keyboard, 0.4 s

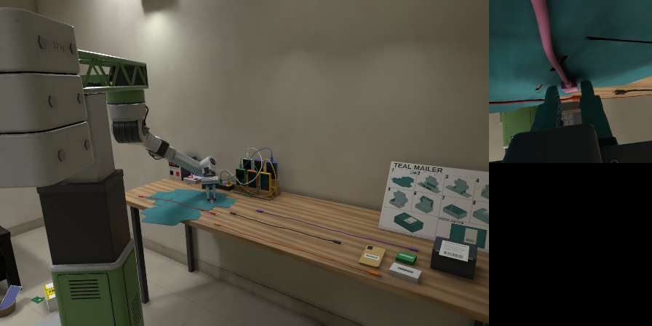R -194 602 1632, 12 65 -75, 99 0 15, 23. Base. Camera 626, -1 25 97, 100 3 0

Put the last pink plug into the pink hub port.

> d1 f3 s1
